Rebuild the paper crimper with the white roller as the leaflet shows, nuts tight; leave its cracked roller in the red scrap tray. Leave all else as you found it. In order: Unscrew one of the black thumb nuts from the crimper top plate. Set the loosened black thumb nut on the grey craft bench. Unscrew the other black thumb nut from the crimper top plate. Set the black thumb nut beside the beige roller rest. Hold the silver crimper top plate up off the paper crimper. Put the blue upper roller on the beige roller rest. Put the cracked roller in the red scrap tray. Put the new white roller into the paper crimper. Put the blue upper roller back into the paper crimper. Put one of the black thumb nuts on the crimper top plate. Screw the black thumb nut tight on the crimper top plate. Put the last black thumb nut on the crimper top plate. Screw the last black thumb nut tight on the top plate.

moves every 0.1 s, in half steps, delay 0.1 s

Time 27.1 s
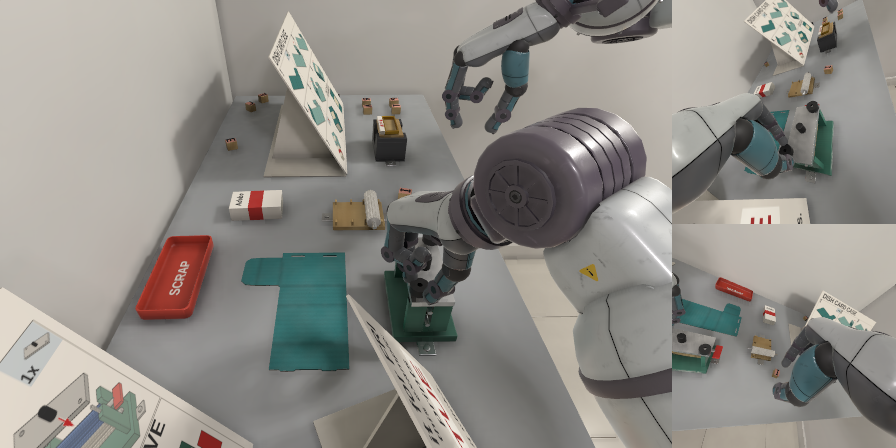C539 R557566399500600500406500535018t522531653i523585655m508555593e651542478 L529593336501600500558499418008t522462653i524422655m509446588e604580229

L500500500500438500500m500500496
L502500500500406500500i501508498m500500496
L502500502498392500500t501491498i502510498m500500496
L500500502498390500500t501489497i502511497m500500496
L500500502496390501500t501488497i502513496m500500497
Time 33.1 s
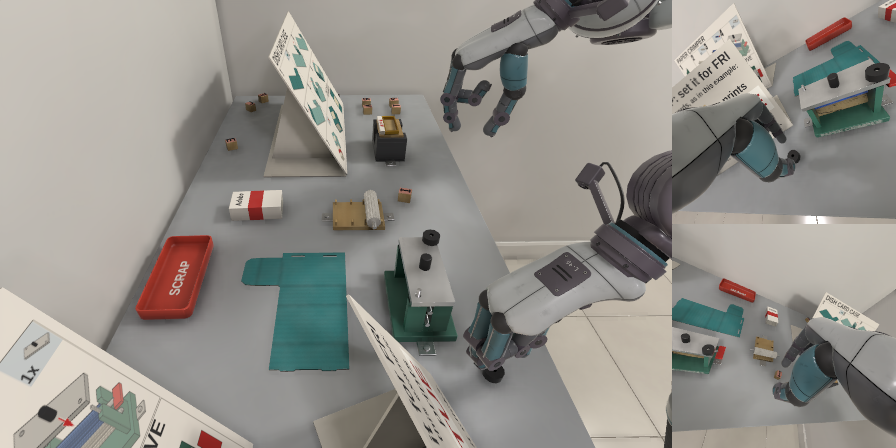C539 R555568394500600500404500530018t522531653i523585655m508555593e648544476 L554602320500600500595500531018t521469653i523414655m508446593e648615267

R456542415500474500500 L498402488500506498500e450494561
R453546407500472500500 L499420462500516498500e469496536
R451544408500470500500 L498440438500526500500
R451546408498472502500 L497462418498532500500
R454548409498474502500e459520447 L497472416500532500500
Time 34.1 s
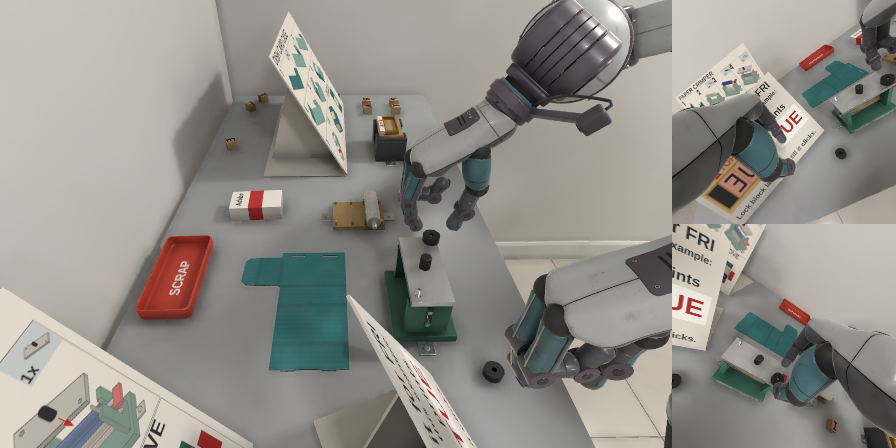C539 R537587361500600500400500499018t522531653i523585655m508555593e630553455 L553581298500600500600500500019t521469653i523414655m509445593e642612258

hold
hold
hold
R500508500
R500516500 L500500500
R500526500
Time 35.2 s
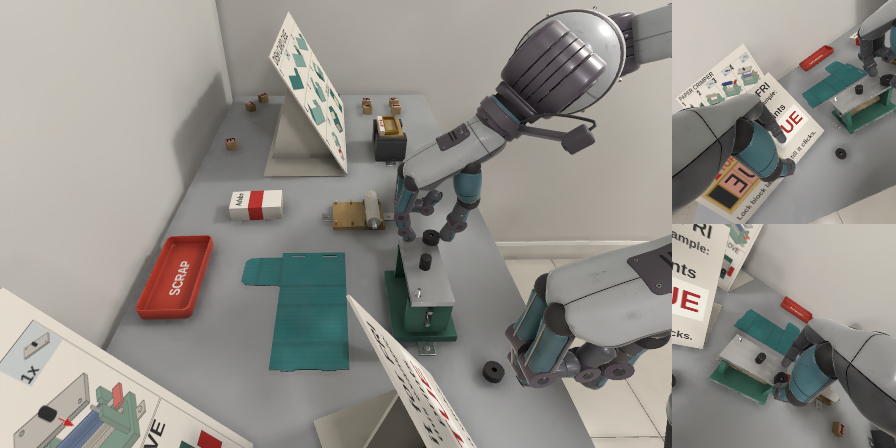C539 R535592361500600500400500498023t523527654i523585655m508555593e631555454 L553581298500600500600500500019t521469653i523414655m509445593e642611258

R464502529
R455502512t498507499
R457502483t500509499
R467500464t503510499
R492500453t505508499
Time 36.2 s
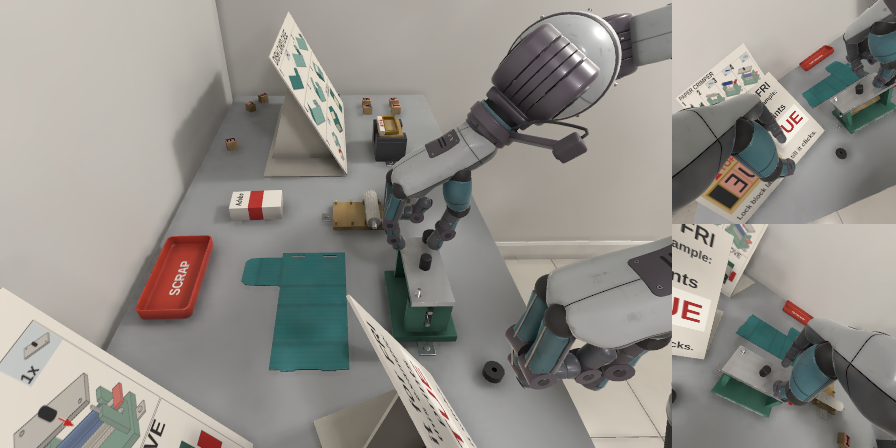C539 R533592357499600500400499499016t524534653i523585655m508555593e628555451 L553581298500600500600500500019t521469653i523414655m509445593e642612258

R506502544
R484502547t494497500
R464502533
R451500513t495505499
R455500484t498507499e470488474
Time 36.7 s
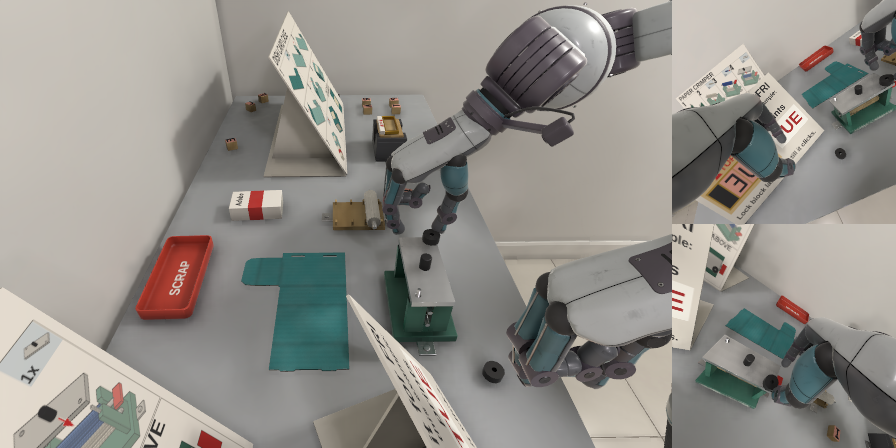C539 R529592365500600500400500499025t518525654i523585655m508555593e630554454 L553581298500600500600500500019t521469653i523414655m509445593e642612258

R469500464t502507499
R492500455t504507500
R514500454t507503500
R534498469t508498501
R545498488t506495501
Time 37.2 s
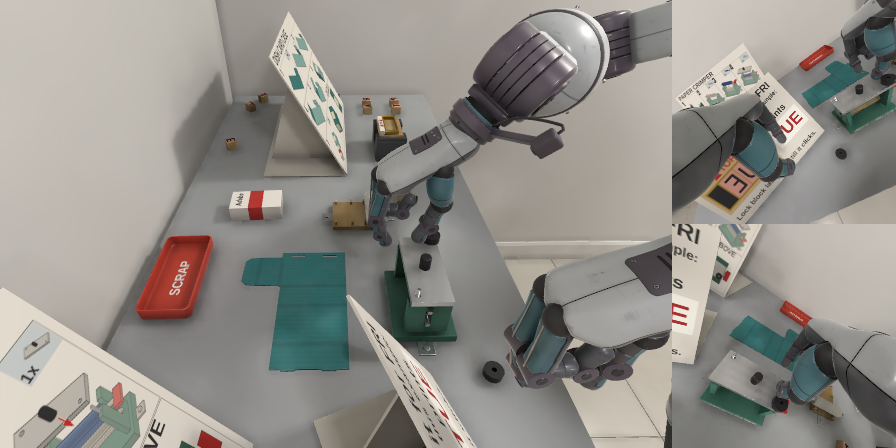C539 R528592356500600500400500498011t521538652i523585655m508555593e626554448 L553581298500600500600500500019t521469653i523414655m509445593e642612258

R543500517t503492502
R531500534t500492502
R506500546t498494501e520490532
R484502545t495496500e509484523
R462502531
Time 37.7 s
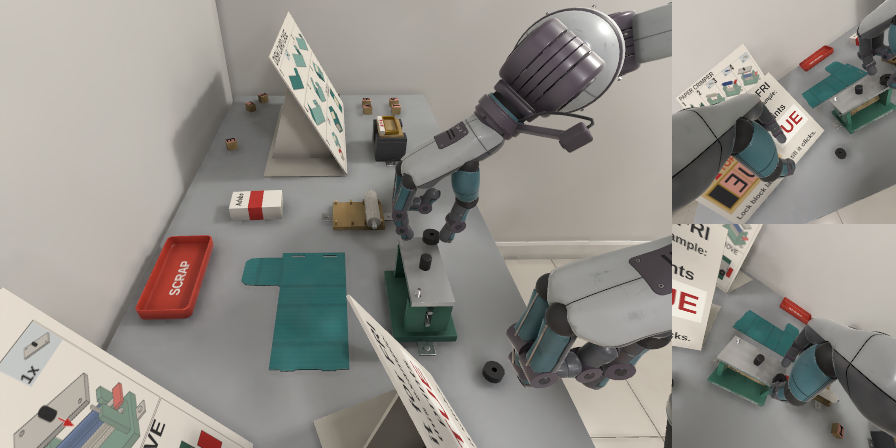C539 R534591363499600500400499499025t525525654i523585655m508555593e631554455 L553581298500600500600500500019t521469653i523414655m509445593e642612258

R453502510t495504499
R455498484t497508499
R467498464t501510499
R490498453t505510499
R514500452t509507500
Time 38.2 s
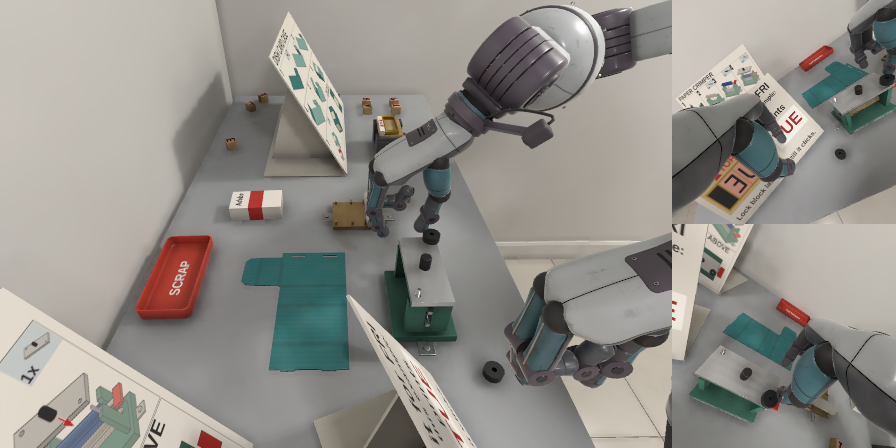C539 R525592361500600500400500498016t513534652i523585655m508555593e626553450 L553581298500600500600500500019t521469653i523414655m509445593e642612258

R536500465t511501501
R545500488t507497501e512504513
R541498517t503495501
R527498535t500495501
R506502544t497495501
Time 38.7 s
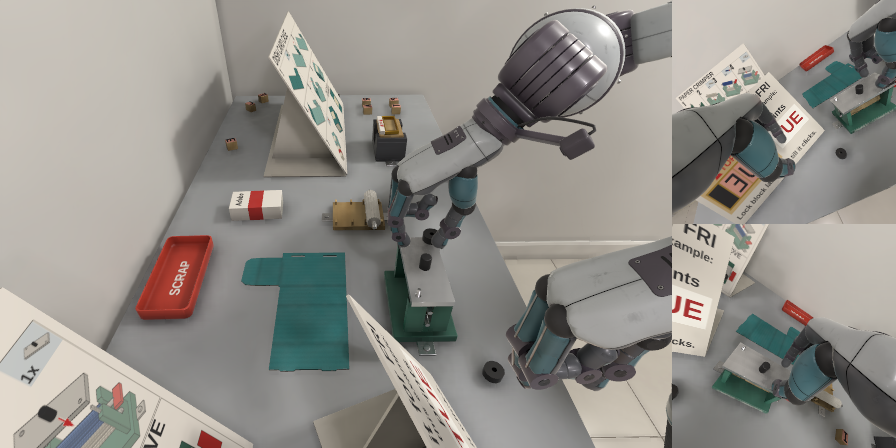C539 R534591359499600500400499499016t527533653i523585655m508555593e630554453 L553581298500600500600500500019t521469653i523414655m509445593e642612258

R484502545t494496501
R462502531t493500500
R451502513t493505499
R455502484t497508499
R465502466t501509499e469494468
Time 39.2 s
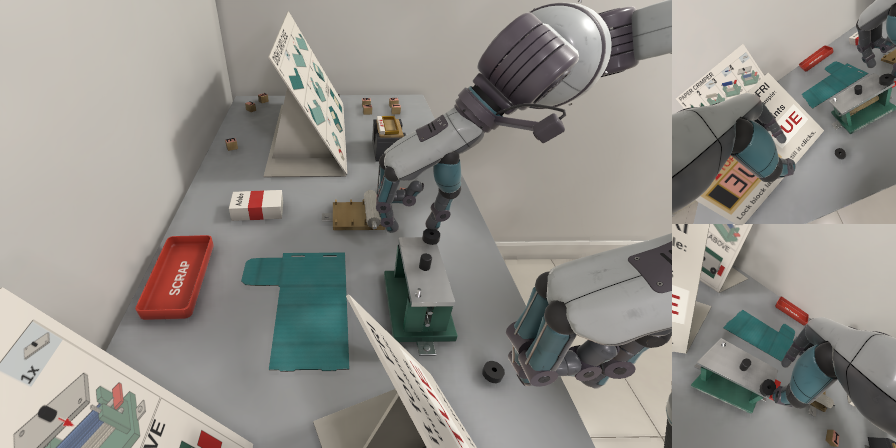C539 R527591365500600500400500499023t516526654i523585655m508555593e629553453 L553581298500600500600500500019t521469653i523414655m509445593e642612258

R477500463t504508499
R484500472t507504499
R490500485t505500500
Rt502498501
Rt501497501
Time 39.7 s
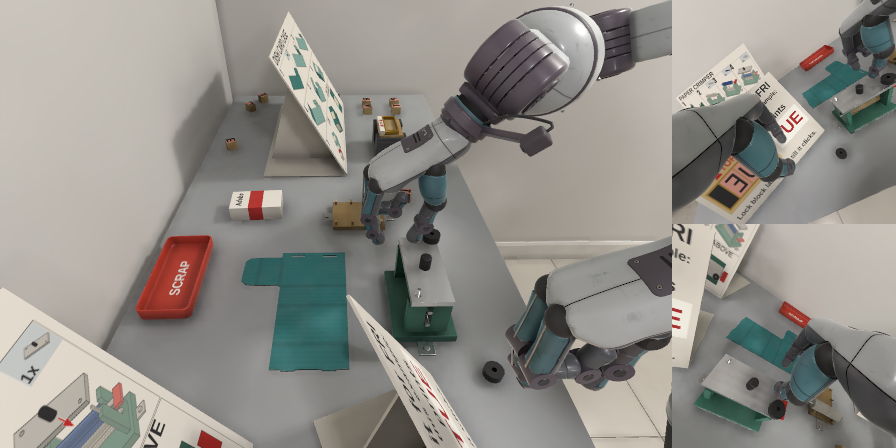C539 R524591359500600500400500498017t521533653i523585655m508555593e625552448 L553581298500600500600500500019t521469653i523414655m509445593e642612258

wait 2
Rt500499500
hold
R509500495
R530500484
R546500482
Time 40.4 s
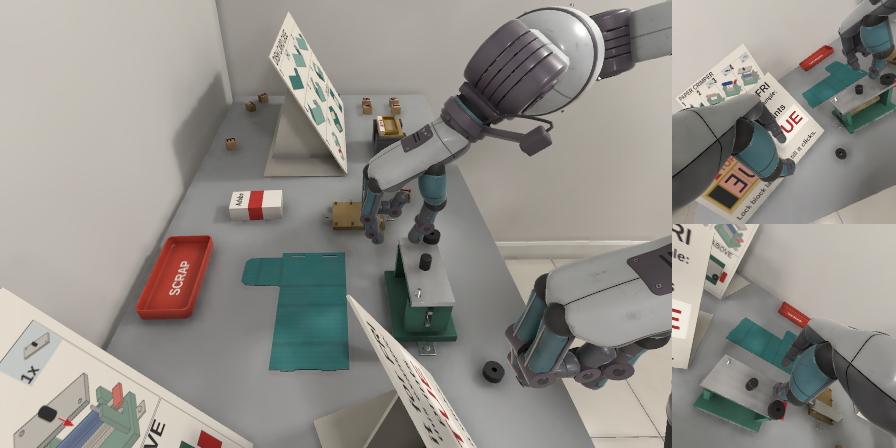C539 R525591358499600500400499499019t521531653i523585655m508555593e625553448 L553581298500600500600500500019t521469653i523414655m509445593e642612258

R550500495
R543500517t499494501
R529500537t497494501e525494535
R508502545t496494501
R484502547t494496500
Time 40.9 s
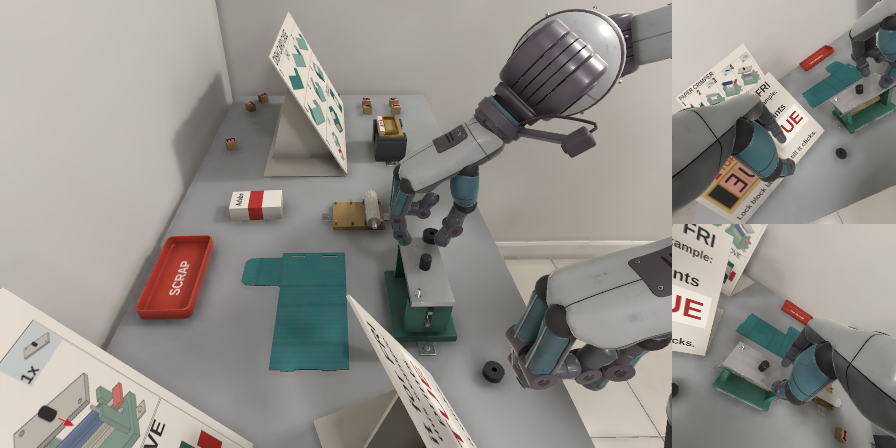C539 R534591360499600500400499499020t525529654i523585655m508555593e631554454 L553581298500600500600500500019t521469653i523414655m509445593e642612258

R464504531
R453502508t496504499
R457502483t499507499
R471500464t502508499
R492500455t505508500
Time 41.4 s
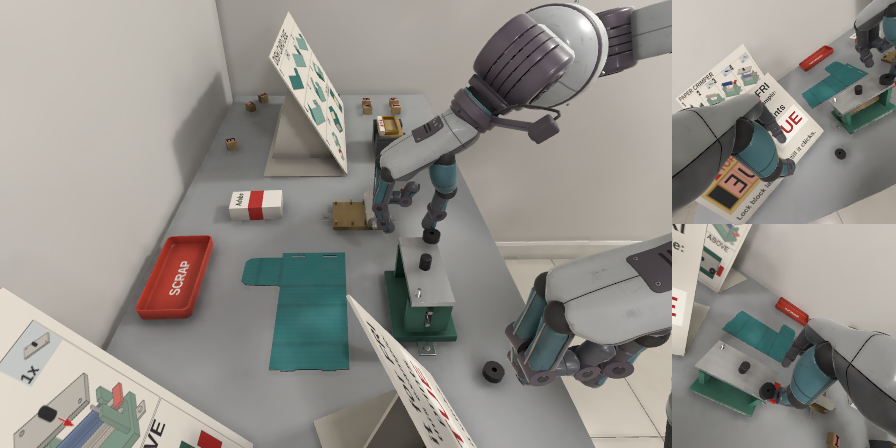C539 R526591364500600500400500499023t514527653i523585655m508555593e627553451 L553581298500600500600500500019t521469653i523414655m509445593e642612258

R516500453t508504500e487502480
R536500467t509499501
R545498492t507495501
R543502517t503493502
R527500537t499494501
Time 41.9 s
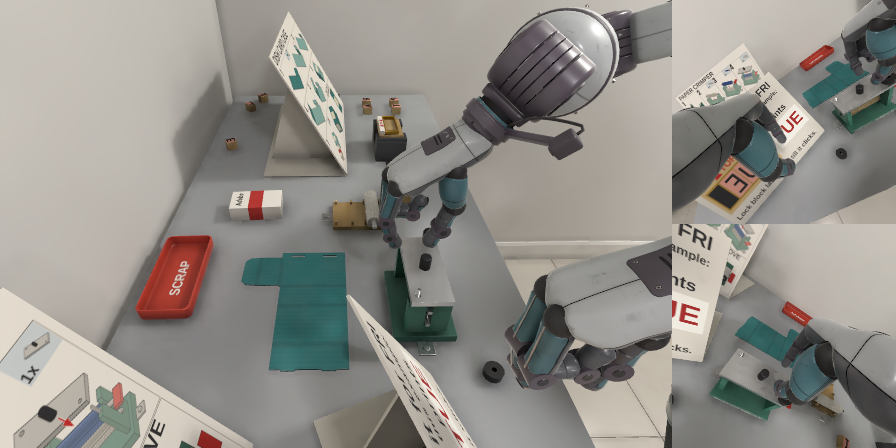C539 R532591357499600500400499498014t525535652i523585655m508555593e628554451 L553581298500600500600500500019t521469653i523414655m509445593e642611258

R504502544
R479502543t495497500
R462502529t494501500
R453502508e478486489
R454502490t499508499
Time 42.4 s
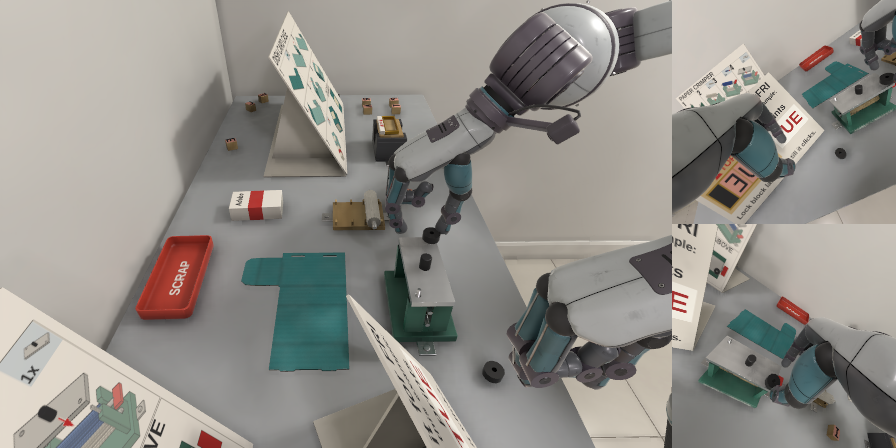C539 R530591365500600500400500499025t519525654i523585655m508555593e630553454 L553581298500600500600500500019t521469653i523414655m509445593e642612258

R462500485t502507499
R475498477
R490498467t502501500
R503500463500508500500t502499500
R512500468500520500500
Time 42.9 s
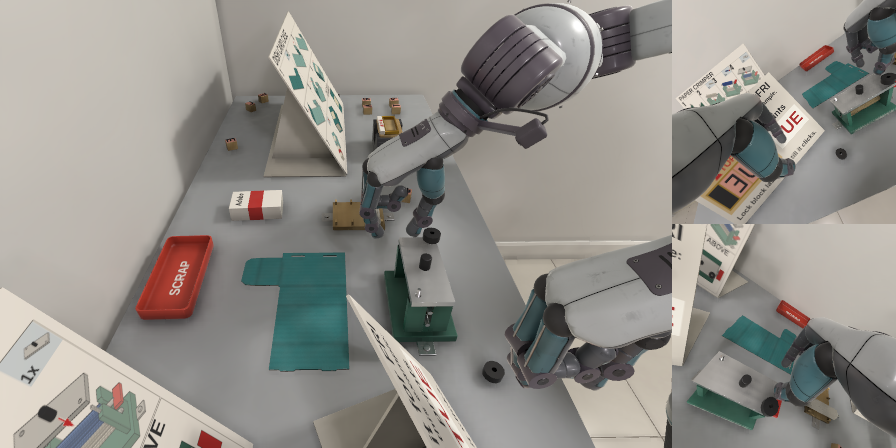C539 R524591360500600500400500499018t520532653i523585655m508555593e625553448 L553581298500600500600500500019t521469653i523414655m509445593e642612258

R521500479500532502500
R531500488502536502500e495514478
R538500499502538500500
R540498509502538500500
R539504517500538500500
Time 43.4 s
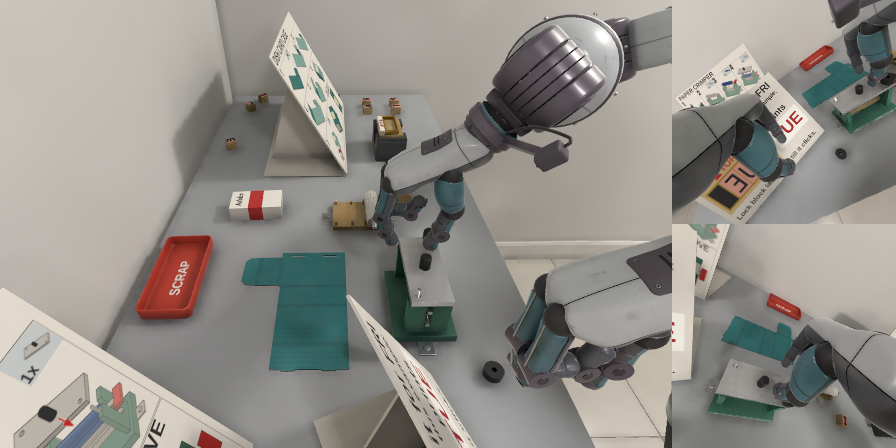C539 R530591356499600500404499526019t522531653i523585655m508555593e624557443 L553581298500600500600500500019t521469653i523414655m509445593e642612258

R536504528502538500500
R530506526502544498500e500516484
R516502514502554498500e485514462
R504502501502560498500e467500450
R500502498502562498500e454470456
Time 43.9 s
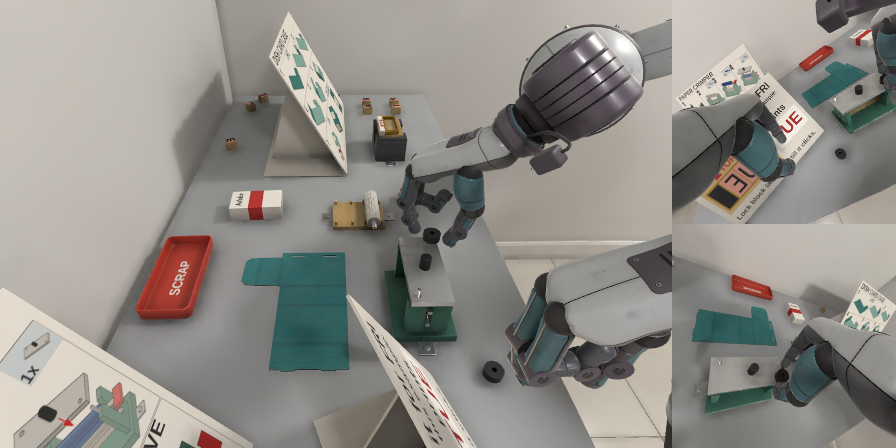C539 R537591361499600499421500561019t522531653i523585655m508555593e623561437 L553581298500600500600500500019t521469653i523414655m509445593e642612258

R500500500504550499500e456456472
R498496502504528499500
R500500502
hold
hold
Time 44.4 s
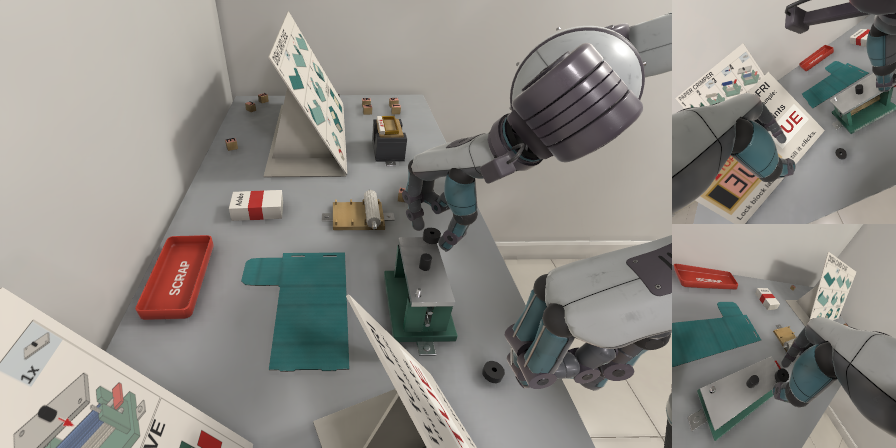C539 R537591361499600500441499581019t522531653i523585655m508555593e618556433 L553581298500600500600500500019t521469653i523414655m509445593e642611258

hold
hold
hold
R500502498
hold
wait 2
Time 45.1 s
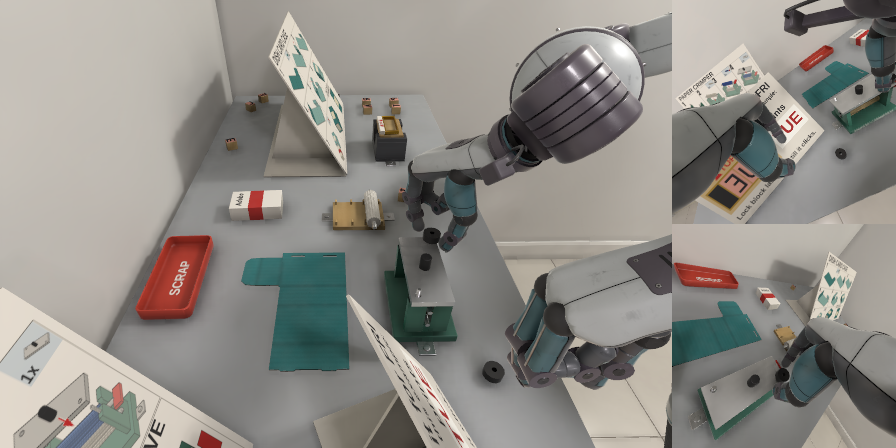C539 R537592361500600501441499581019t522531653i523585655m508555593e617556433 L553581298500600500600500500019t521469653i523414655m509445593e642611258

Rt500501500i500499500
Rt500504500i500495500
hold
Ri500495500
Rt500503500i501495500
Rt500503500i501495500
Ri500499500
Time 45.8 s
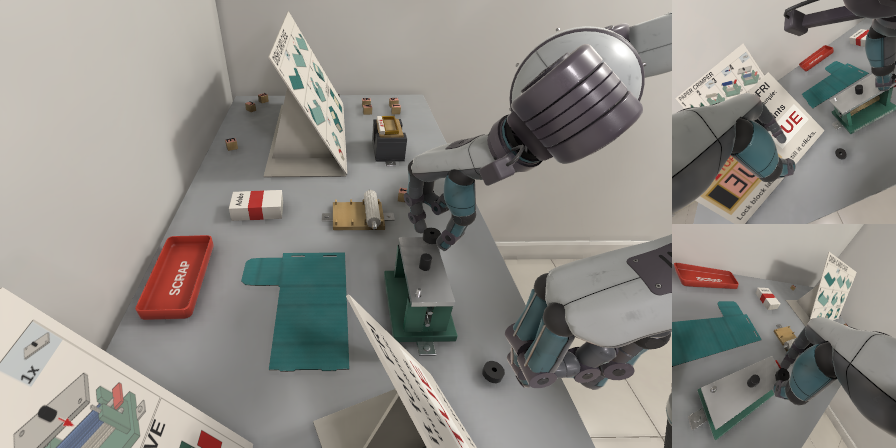C539 R537592361500600501441499581011t522536653i523579655m508555593e617556433 L553581298500600500600500500019t521469653i523414655m509445593e642611258

Rt500500501i500501500
Rt500504499i501493498m500499499
Rt501510497i502486496m500499496
Rt501515495i502482494
Ri502483495m500500496
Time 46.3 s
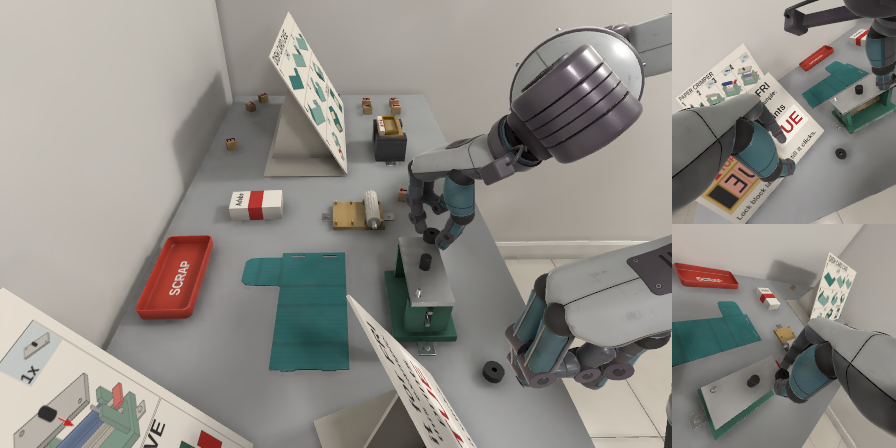C539 R537592361500600501441499581008t522538653i524577655m508554591e617556433 L553581298500600500600500500019t521469653i523414655m509445593e642611258

R502498500498494500500t501514496m500500496
R500498500498458500500m500500496e512480547
R500498500500420500500i503483495m500500496
R500498502500396500500m500500496e542454603
R500498502498390498500
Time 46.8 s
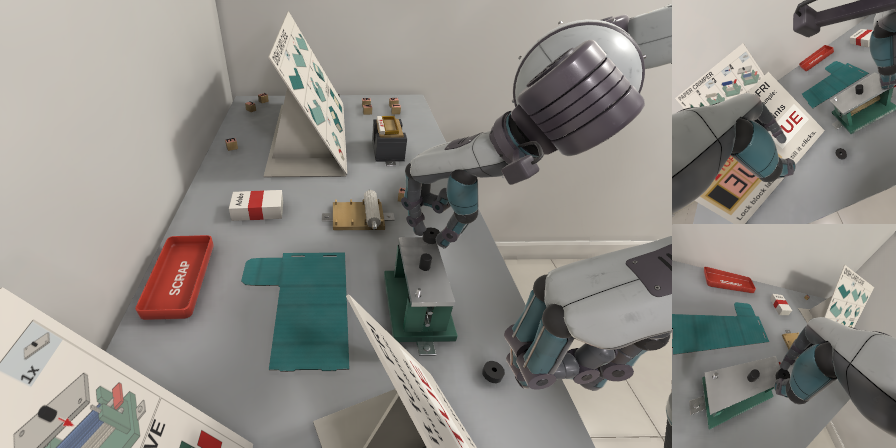C539 R537592361500600501417499556007t521538652i524577655m509554585e622551446 L553581298500600500600500500019t521469653i523414655m509445593e642612258

R500496500496390499500m500500496e551454596
R500500500496390499500
R500496500494396501500e537456568
R500496502494404501500m500501498
R498496500494412501500e511450535
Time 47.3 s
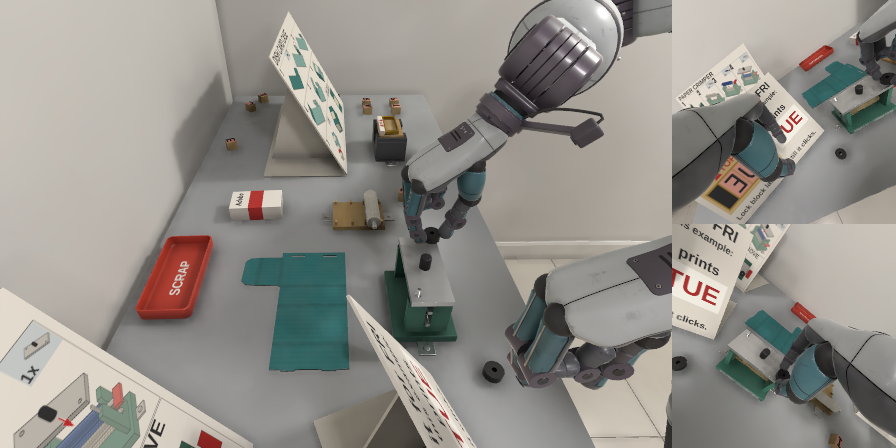C539 R537592361500600502405501468007t521538652i524576655m509554580e631539463 L553581298500600500600500500019t521469653i523414655m509445593e642612258

R498498500496418499500e497448521
R496496501496424499500
R498484500496446499500
R498466502496474501500e492476503
R502454514498502500500
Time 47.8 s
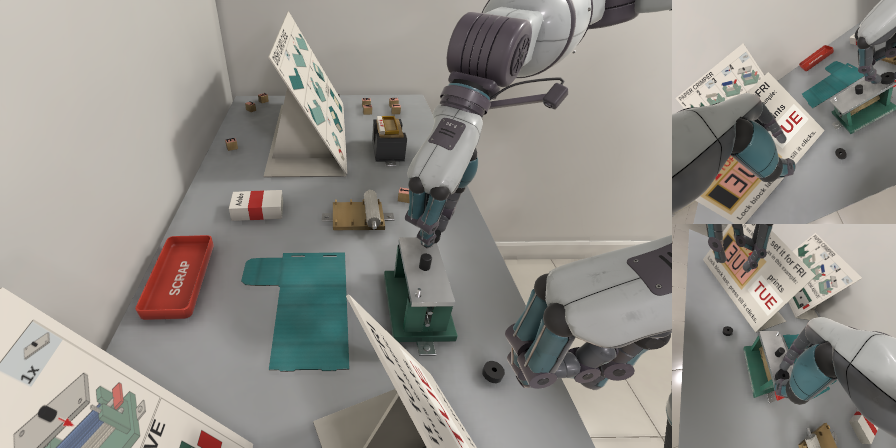C539 R537590361500600501440500420008t521537653i524576655m509555579e629530466 L553581298500600500600500500019t521469653i523414655m509445593e642612258

R508458531500520500500
R514476547500532498500t503515496i502485495
R517496554500538498500
R518514558500540500500
R518516558500542500500
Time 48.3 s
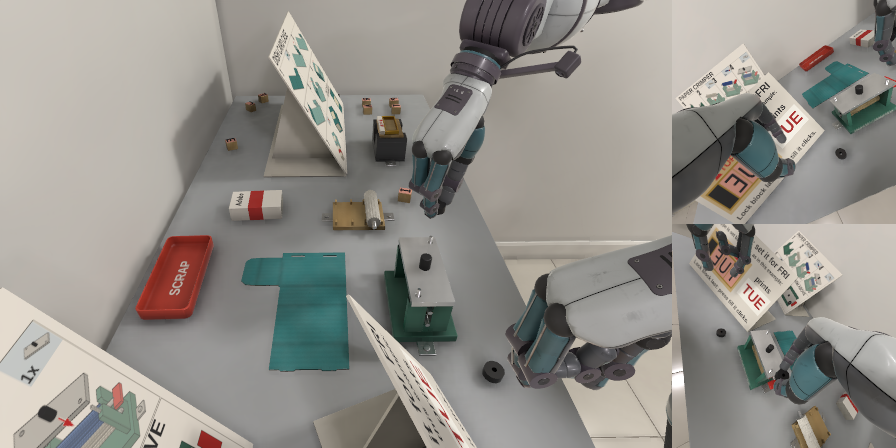C539 R540584370500600500424500435008t522537653i524576655m509555579e637528474 L553581298500600500600500500019t521469653i523414655m509445593e642612258

R518518558500542500500
R520522556500540500500
R516548548500534500500e539522519
R511576539502526500500e531534508
R507602521502516500500e522548495
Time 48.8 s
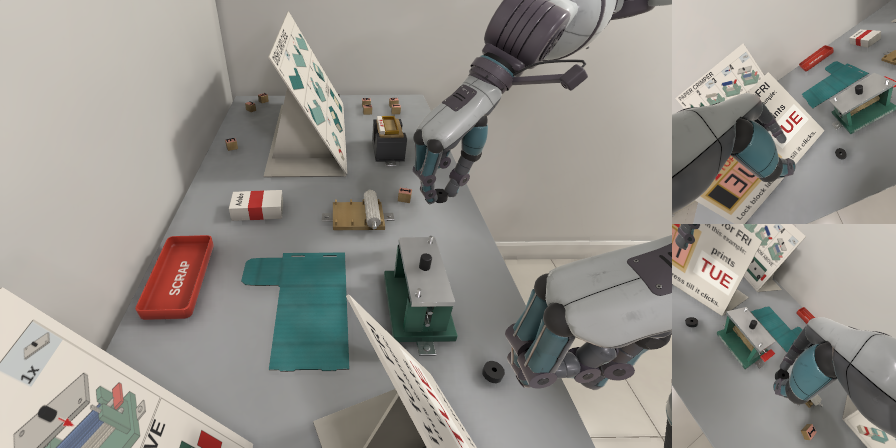C539 R544591383500600499407500463008t522537653i524576655m509555579e647533479 L553581298500600500600500500019t521469653i523414655m509445593e642611258

R503608510e515554488
R502594500e508544487
R500568500
R500538498
hold
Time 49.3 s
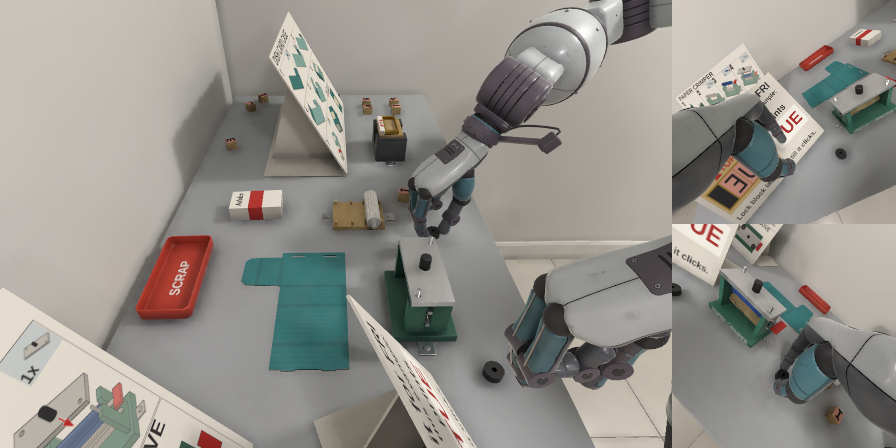C539 R544613386500600500405500468008t522537653i524576655m509555579e649543477 L553581298500600500600500500019t521469653i523414655m509445593e642611258

hold
hold
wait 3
R500500502
hold
hold
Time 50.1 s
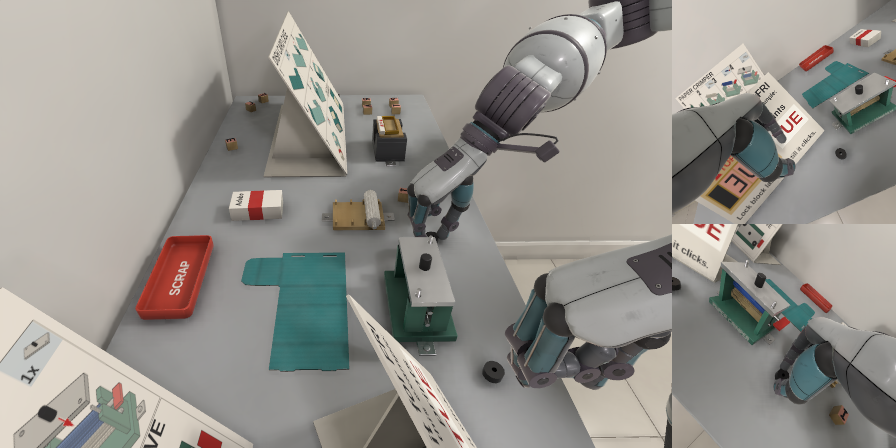C539 R544614386500600500405500467008t522537653i524576655m509555579e649543477 L553581298500600500600500500019t521469653i523414655m509445593e642611258

hold
Rt500510498i501490497
R500502500t500502499i500498499
Rt500499500i500501500
R500500500
Ri500501500
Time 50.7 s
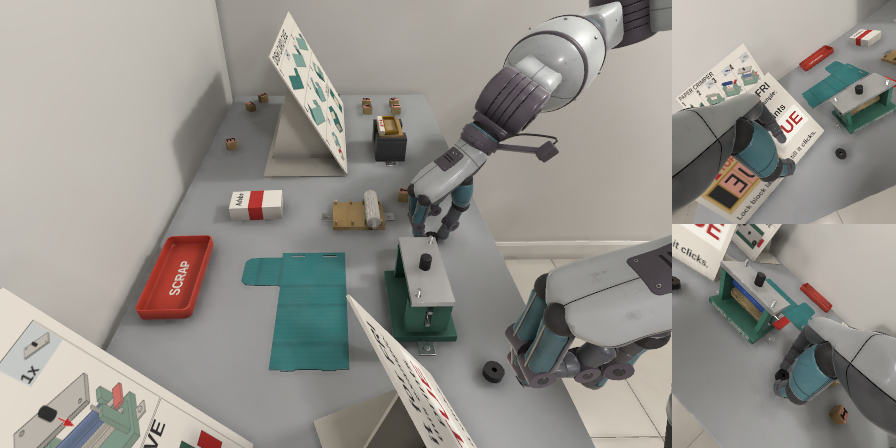C539 R545614386500600500405500467011t522535653i524578655m509555579e649543477 L553581298500600500600500500019t521469653i523414655m509445593e642611258

R500498500t500499500
R500496500t500496500i499503500
R500488500t500491500i499510500m500499505
R500468500t500489500i499513500
R498442500t499489500i498513499m500499510
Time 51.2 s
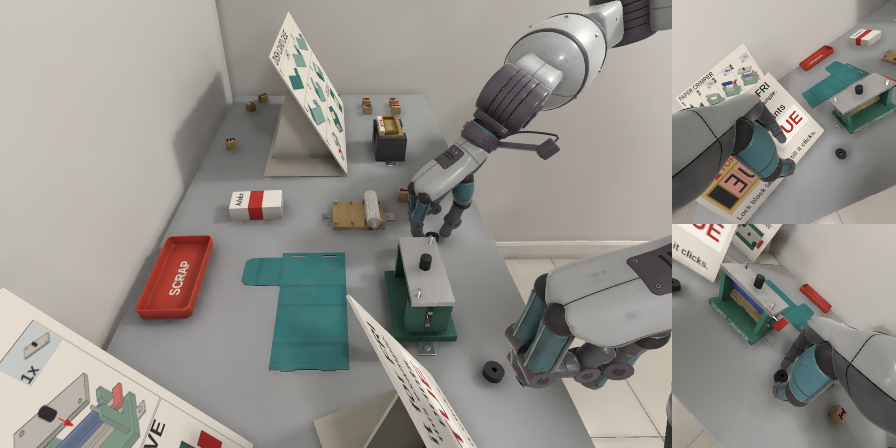C539 R545612386500600500405500467023t522528653i523587655m509554583e649542477 L553581298500600500600500500019t521469653i523414655m509445593e642611258

R498416500t500489501i499511500m500500508e492458513
R498402498t499489500i499510500m500500507e488448514
R496398486500504500500i500508500m500500504e479450507
R492408469500508500500t500496500
R482436440500514500500
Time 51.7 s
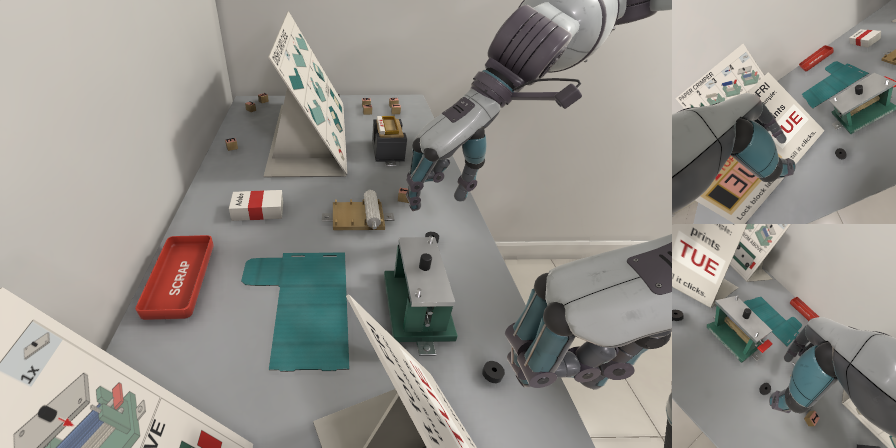C539 R544589383499600500405499470043t521514653i521601654m509554592e646532479 L553581298500600500600500500019t521469653i523414655m509445593e642612258

R471464415500520498500
R468486399502524498500e413512425
R466492396502524500500e414510417
R468494395502524502500e417510410
R470500399500524502500m500500501e425516409
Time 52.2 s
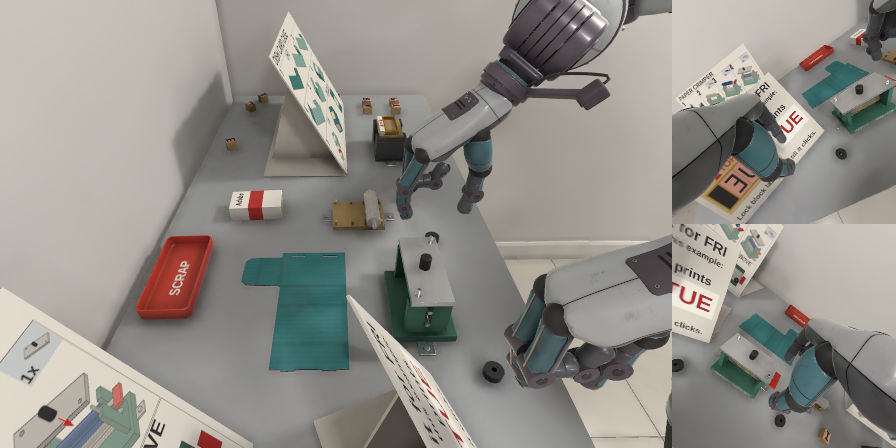C539 R536583360500600500401500489044t521514653i521602654m509554592e626534461 L553581298500600500600500500019t521469653i523414655m509445593e642611258

R477530420500518500500
R485560446500512500500
R493570475
R497556492500502502500
R500534502e506512497
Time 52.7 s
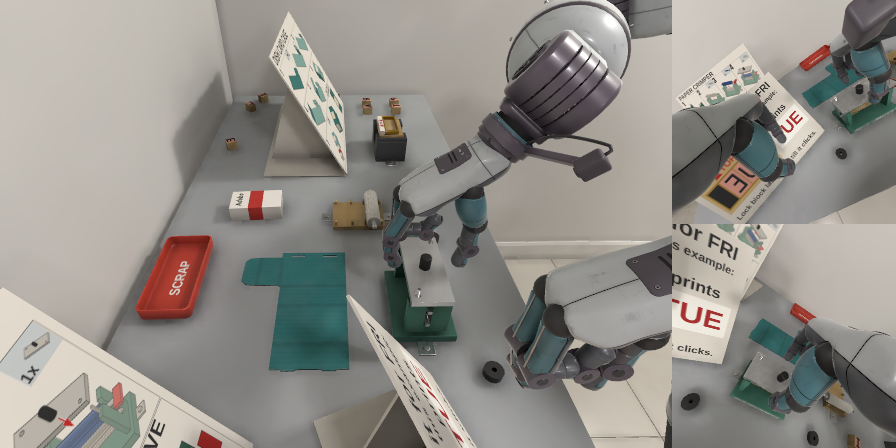C539 R533595348500600500400500498044t522514653i521602654m509554593e619542448 L553581298500600500600500500019t521469653i523414655m509445593e642612258

hold
hold
hold
hold
hold
Rt500503500i500496500
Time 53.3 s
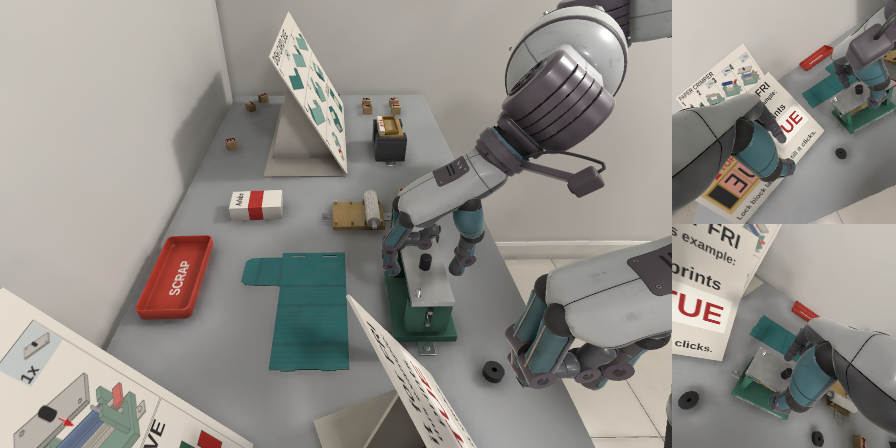C539 R533597348500600500400500498044t522514653i521602654m509554593e620542449 L553581298500600500600500500019t521469653i523414655m509445593e642611258

Rt500505500i500495500
Ri500495500
Rt500504500i500495500
Rt500504500i500495500
Rt500504500i500495500
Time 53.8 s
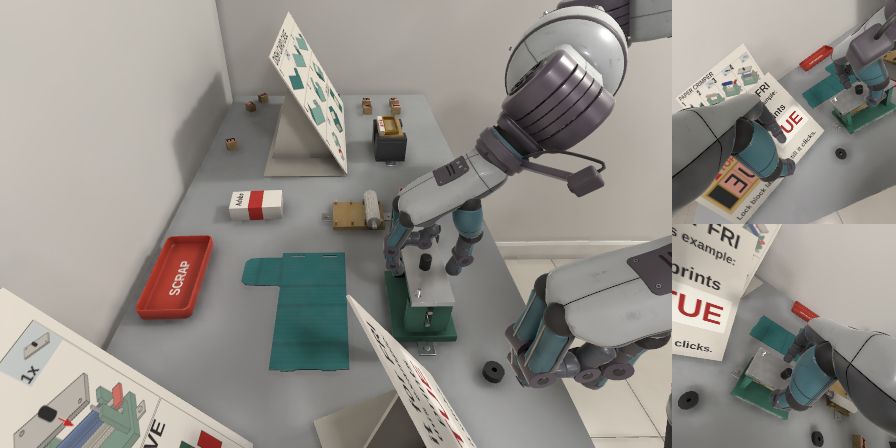C539 R533596348500600500400500498035t522519654i521595654m509554593e620542449 L553581298500600500600500500019t521469653i523414655m509445593e642611258

Rt500504500i500501500
Ri500497500
Rt500510499i501489499m500500497
Rt501517497i502481497m500499496
Rt502519496i503480496
Rt501521496i503479496m500500496
R500490500m500500496
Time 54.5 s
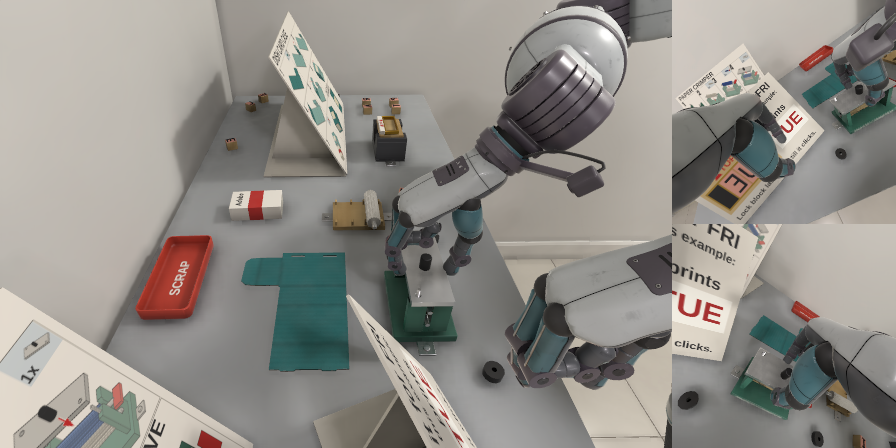C539 R533597348500600500400500498030t522522653i522592654m509553589e620542449 L553581298500600500600500500019t521469653i523414655m509445593e642611258

R500470500m500500496
R501446510m500500496
R505424524e499460526
R513430553t502521496m500500496e516458546 L496502513
R521458584e541470569 L487504536500498498500
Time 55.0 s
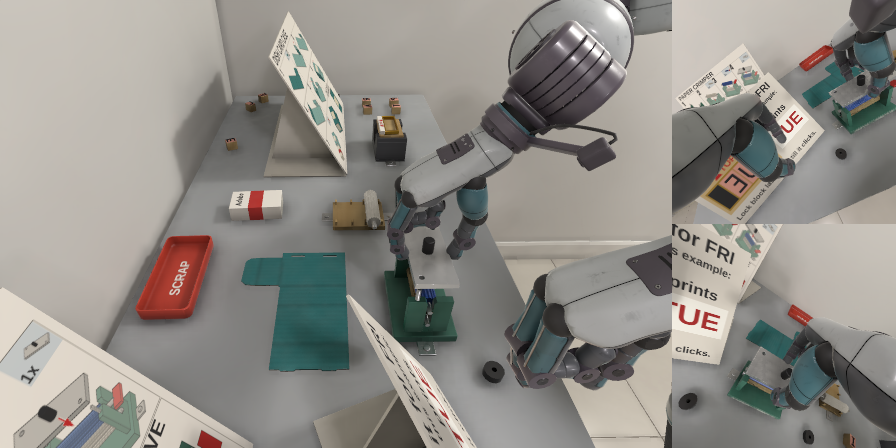C539 R533585351499600500400499498031t521522653i522592654m509554583e620536453 L553581298500600500600500500019t521469653i523414655m509445593e641612259

R529488609m500501497e565484582 L476508562
R530500617e576490583 L468512581500498500500
R530498617e579486578 L464512592500496502500
R529500613i503479496m500502498e580486574 L462514594
R529500613e582484572 L462514594500496500500e459494556
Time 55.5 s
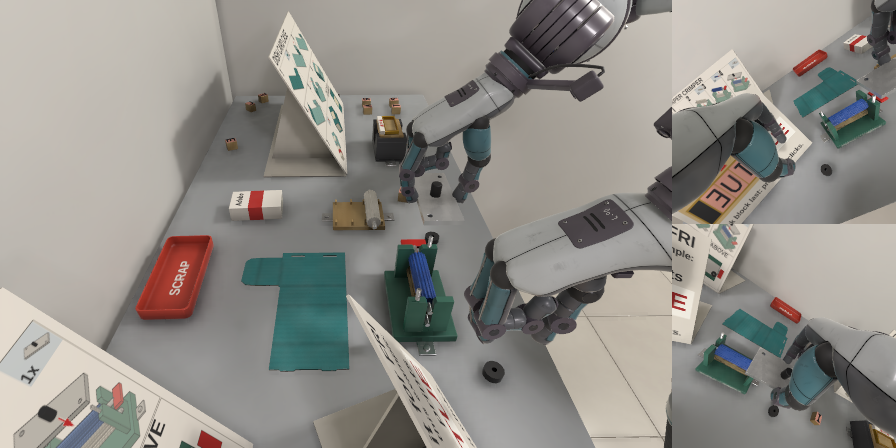C539 R540582377499600500400499498031t522522653i522592654m509555580e639532473 L546584316501600500600499503019t521469653i523414655m509445593e633611271

R529498613e583482566 L462512594e447484527
R529498613e585480561 L464512592500496500500e449482525
R529496613e586478557 L463512588e456482532
R531498613e587478551 L468512579502498502500e459482524
R529498615e587476547 L476508564e461482507
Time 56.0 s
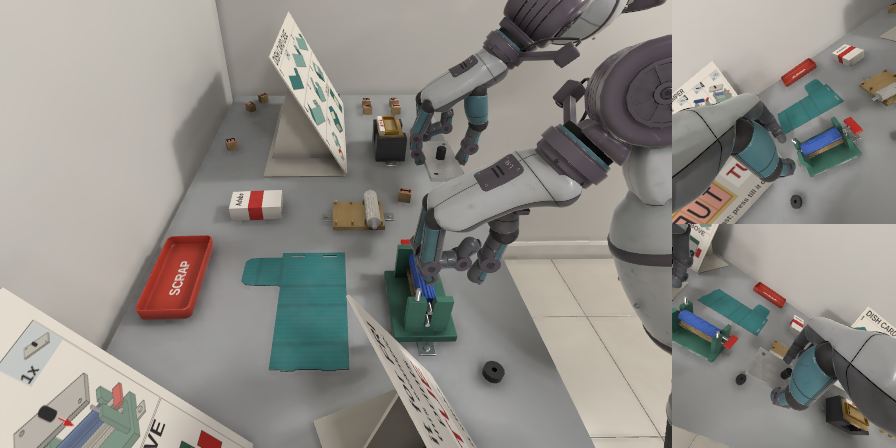C539 R548582405500600500400500498032t522522653i522592654m509556578e660528488 L537587339502600500600498505019t521469653i523414655m509445593e621607279

R529498613e586476541 L485504538500498502500e476488503
R529498611e584476537 L494502517e493496505
R529496611e581476532
R531500611e578476528
R527498599e567478521
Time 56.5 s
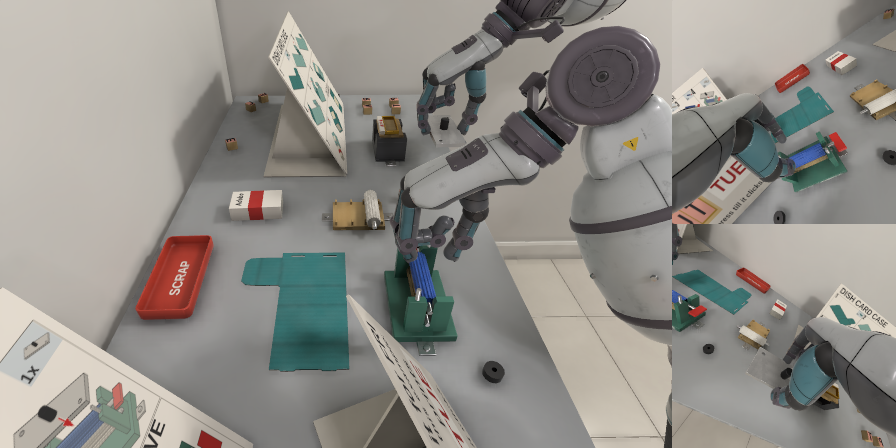C539 R555582434500600500400500498032t522522653i522592654m509556578e681522497 L534588346501600500600499506019t521469653i523414655m509445593e618605280

R521498580
R513500551
R505500524
hold
hold
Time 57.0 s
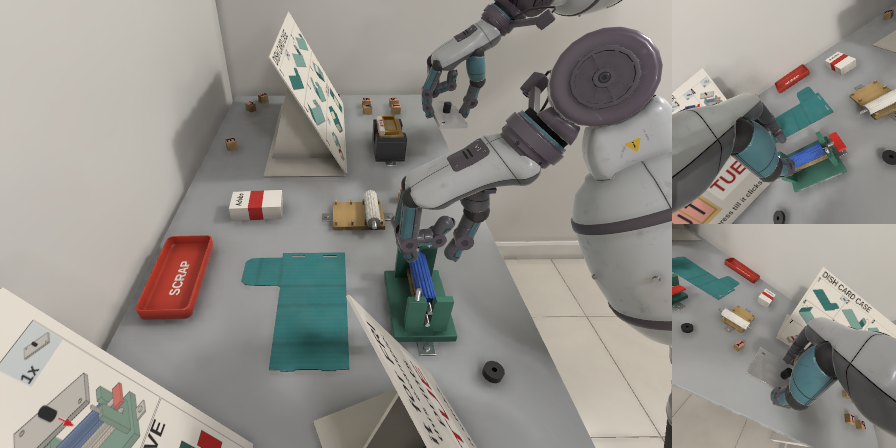C539 R559582448500600500400500498032t522522653i522592654m509556578e689520500 L534588346501600500600499506019t521469653i523414655m509445593e618605280

hold
L500514518
L500530532
L500554530
L498566514
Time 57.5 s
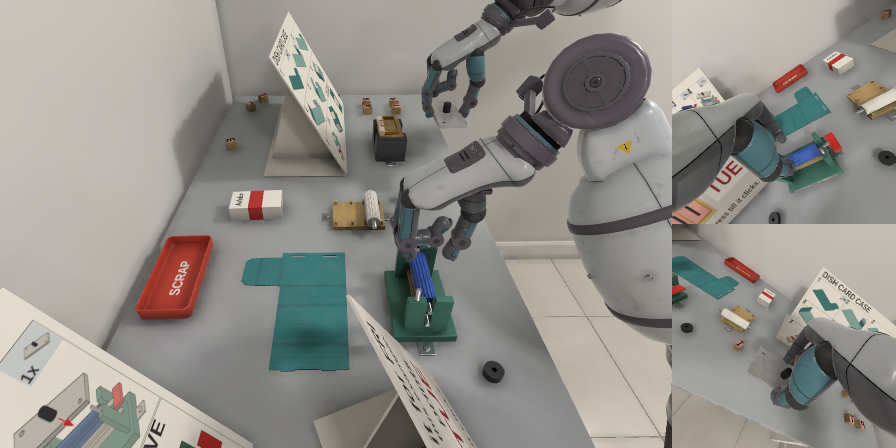C539 R559582448500600500400500498032t522522653i522592654m509556578e689520500 L534592349501600500600499506019t521469653i523414655m509445593e620606282

L501564504
L500548500
L500526500502500502500
hold
hold
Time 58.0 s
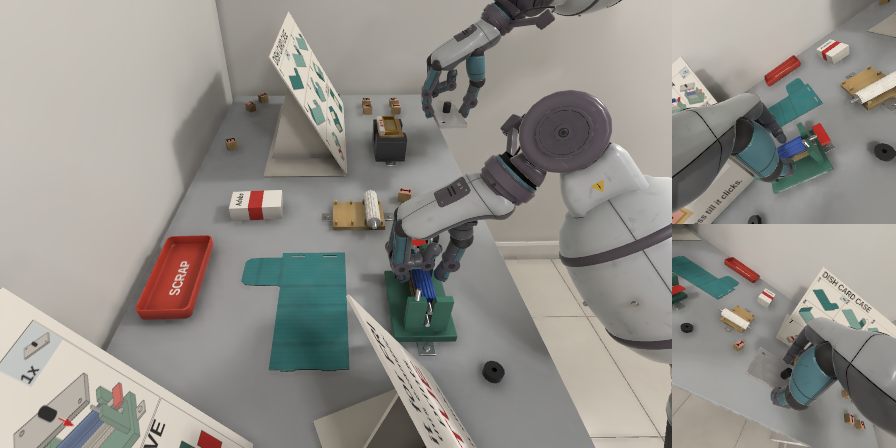C539 R559582448500600500400500498032t522522653i522592654m509556578e689520500 L534604351501600500600499506019t521469653i523414655m509445593e626609279

hold
hold
Lt500496500i500504500
Lt500494500i500506500
hold
Lt500495500i501506500
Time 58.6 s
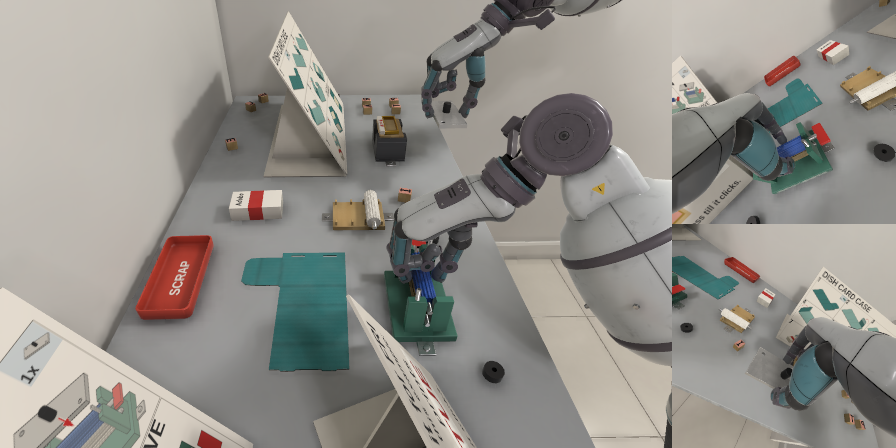C539 R559582448500600500400500498032t522522653i522592654m509556578e689520500 L534604351501600500600499506012t522464653i523419655m509445593e626609279

Lt500495500i501506500
Lt500497499i501504499
Lt501490497i502510497m500500497
Lt501484495i502516495m500501496
Lt501483495i502517495
